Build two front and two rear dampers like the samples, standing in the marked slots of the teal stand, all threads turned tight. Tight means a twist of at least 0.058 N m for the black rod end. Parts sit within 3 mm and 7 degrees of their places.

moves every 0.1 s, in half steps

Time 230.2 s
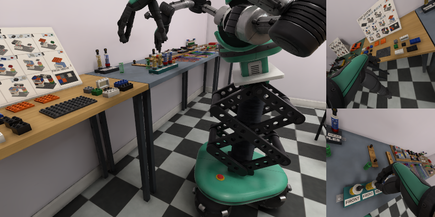C524 R496527530500600500475500597005t515537625i523557625m507557626r490541558l478541552e558463569 L487504390501600500599499487096t515512623i521394624m504394625r487393622l472396602e570500345

R500498500502508499500t500498500i500502500m500502500
R501500502500448497500t500498500i500503500m500502500e531490524
R503500500499406498500t500493500i500507500m500506500r500499502l500499501
R503498500500388500500t500491499i500509500m500508499l500500502
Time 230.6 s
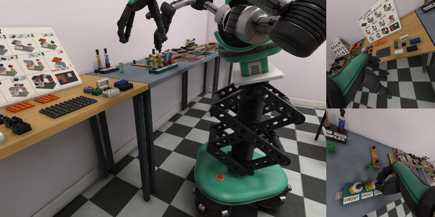C524 R496527530502600500451501587012t515534625i523561625m507561626r490541559l478541553e563460571 L487504390501600500599499487096t515512623i521394624m504394625r487393622l472396602e570500345

R503498500500384500500i501506500l501498504
R502500499500384500500i501502500r500500502l500499503
R502500499498386501500t500499500l500500503e578552564
R503498500498390501500r500500502l500500502
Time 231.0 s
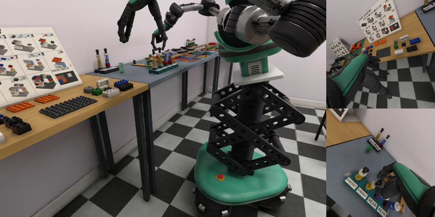C524 R497527529502600501403502523025t515527624i524567625m507567625r490540561l478540557e579470586 L487504390501600500599499487096t515512623i521394624m504394625r487393622l472396602e570500345

R503498500497394500500r500500502
R501500502497398500500r500500502
R498500501497402500500r500500502l501500501
R498500501497402500500r500500502
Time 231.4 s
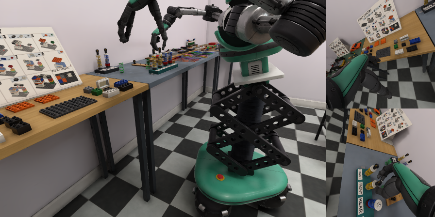C524 R497527529502600501413502451025t515527624i524566625m507567625r490540564l478540558e585479592 L487504390501600500599499487096t515512623i521394624m504394625r487393622l472396602e570500345

R500498503497398500500r500500502e466544498
R501498502497394500500l500499501
R501500502497390500500
R500500500497386500500t500505500i500496500m500496500
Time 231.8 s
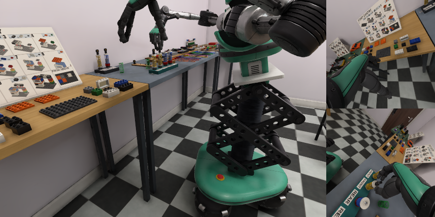C524 R497526530501600501470501405025t515527624i524566625m507567625r490540565l479539560e576486590 L487504390501600500599499487096t515512623i521394624m504394625r487393622l472396602e570500345

R500500500500384500500e411510452
R500500500500404500500i500496500m500496500
R500498500500448500500t500504500i500495500m500495500
R500500500t500504500
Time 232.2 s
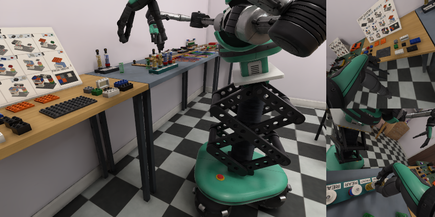C524 R497526530501600500533500406015t515532624i524562625m507562625r490540566l479539560e562488582 L487504390501600500599499487096t515512623i521394624m504394625r487393622l472396602e570500345

R501500502502498499500t500504500i500495500m500495500
Rt500504500i500495500m500495500
Rt500504500i500495500m500495500
R500500500500506500500t500501500i499500500m500495500
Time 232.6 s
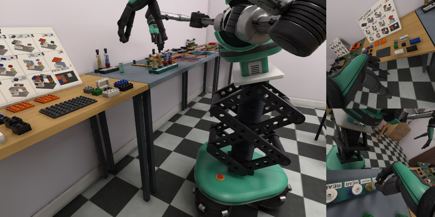C524 R497526530501600500534500406006t515536625i524557626m507556625r490540566l479539560e561488582 L487504390501600500599499487096t515512623i521394624m504394625r487393622l472396602e570500345

R500500500500542500500i499499500m499500500e531492521
R500500500501586502500t501507498i499496499m499498499l500500499
R503500500501610502500t501513496i499493498m499496498r500500497l501500497
R503500500500614500500t502516494i499492497m500493496e586486540
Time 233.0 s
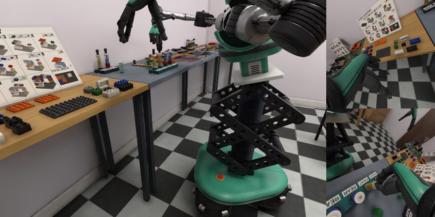C524 R497527530501600501484501401004t515537624i524555626m506556626r490540565l479539559e572487588 L487504390501600500599499487096t515512623i521394624m504394625r487393622l472396602e570500345

R500500497500612500500m500492496l501501497
R499500496500608503500t502515495i498492497r500500497l501500497
R500498497500606503500
R500498500498602501500r499500497l500500498e522468499
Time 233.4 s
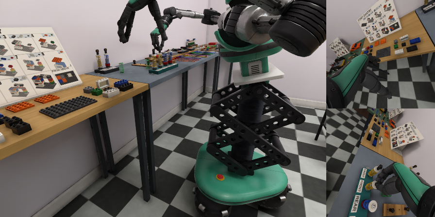C524 R497527530502600501419502441003t515537624i523555625m507556625r491540561l480539555e584483592 L487504390501600500599499487096t515512623i521394624m504394625r487393622l472396602e570500345

R499500498501602502500
R499500498501602502500r500501497l500501498
R499500498501606502500
R499500498500610500500e435452457
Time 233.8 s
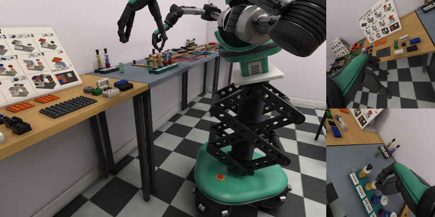C524 R497527530501600500401501511003t515537624i523555625m507556625r490541558l479540553e581476589 L487504390501600500599499487096t515512623i521394624m504394625r487393622l472396602e570500345

R499498498502614499500r499501498l500501499
R497498500503616500500e412456431
R497500500503616500500t502510497i499495499m499494498r500501499
R500500500502616499500t500502500i500499500m500499500r501500501l500499500e421470419
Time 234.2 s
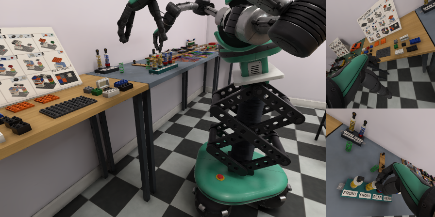C524 R496527530500600500441500580003t515537624i523555626m507556625r490542557l479541552e564467577 L487504390501600500599499487096t515512623i521394624m504394625r487393622l472396602e570500345

R502500499500602497500t500499500i500501500m500501500r501499501e443456418
R502498499502560499500t500499500m500502500l501499501e472458441
R502498499502508499500t500498499i500502499m500502499
R503500500499450498500t500498500i500503500m500502500e531490524
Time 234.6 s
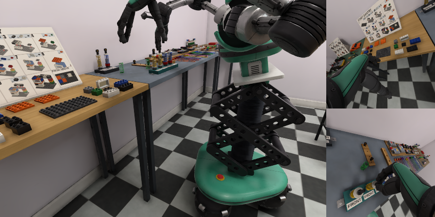C524 R496527530501600500481500598007t514535624i523556626m507558626r491541558l479540552e557460566 L487504390501600500599499487096t515512623i521394624m504394625r487393622l472396602e570500345

R503500500499408498500t500494500i500508500m500507500r500500502l500500502
R503498500500388500500t501493500i500510500m500508500r499500504l500499503
R502500499500384500500i500507500r499499504l500499503
R502500499500384500500r499500505l500500505
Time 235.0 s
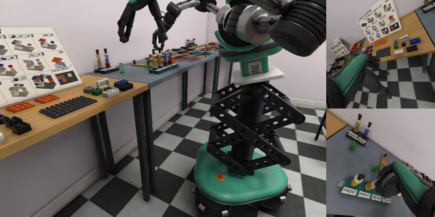C524 R497527530502600500420501560023t515528624i523566625m507566625r490540561l479539555e571464579 L487504390501600500599499487096t515512623i521394624m504394625r487393622l472396602e570500345

R502500499500386500500m499501500r500500504l500500503
R503498500498392501500l500500503e567552549
R503498500497396500500r500500502
R501498502497400500500
